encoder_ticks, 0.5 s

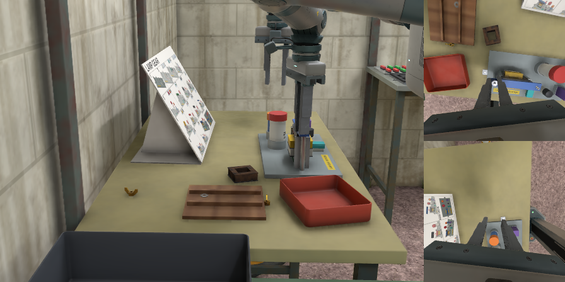R joints 99 77 -96 131 -87 91 -23, 425 -401 168, 0 0 -100, -97 23 0, 39. L joints 101 12 -105 128 -90 73 -50, 391 -12 122, 1 0 -100, 26 -97 0, 17. Torso joints 739. Base. Camera 562 1195 454, 4 -96 -29, -100 -4 0
3174,2927,959,3539,1059,3084,1789,39,3198,2185,853,3504,1028,2883,1475,17,739,0,0,2048

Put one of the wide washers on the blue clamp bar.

3174,2927,959,3539,1060,3084,1788,39,3196,2184,853,3498,1034,2885,1468,28,739,0,0,2048
